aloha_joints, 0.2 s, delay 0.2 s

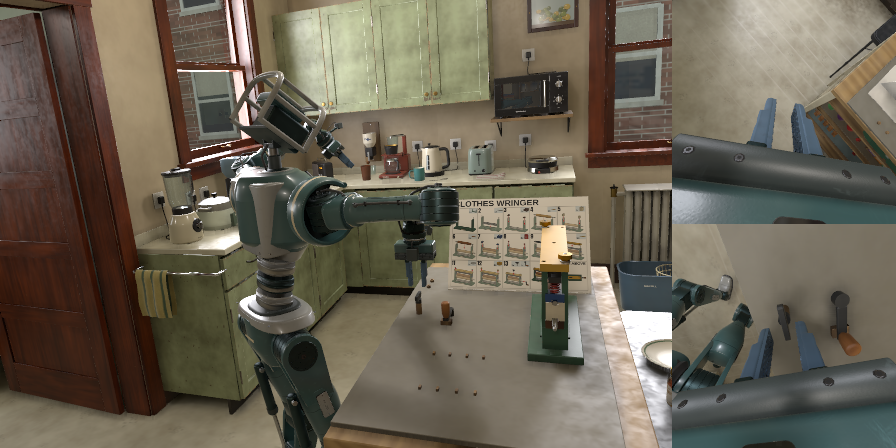R joints 103 67 -116 135 -96 76 30, 317 -248 110, 0 0 -100, 60 -80 0, 28. L joints 118 73 -92 96 -86 75 10, 531 392 386, 63 -16 -76, -25 -97 0, 20. Torso joints 493. Base. Camera -617 -1407 655, 49 84 -23, 85 -52 -10
[2.061, 1.282, -1.599, 1.673, -1.500, 1.301, 0.169, 0.18, 1.803, 1.175, -2.031, 2.350, -1.682, 1.333, 0.522, 0.26, 0.493, 0.000, 0.000, 0.000]

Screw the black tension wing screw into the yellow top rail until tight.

[2.061, 1.282, -1.599, 1.673, -1.500, 1.301, 0.169, 0.18, 1.721, 1.161, -2.066, 2.328, -1.781, 1.269, 0.539, 0.26, 0.493, 0.000, 0.000, 0.000]
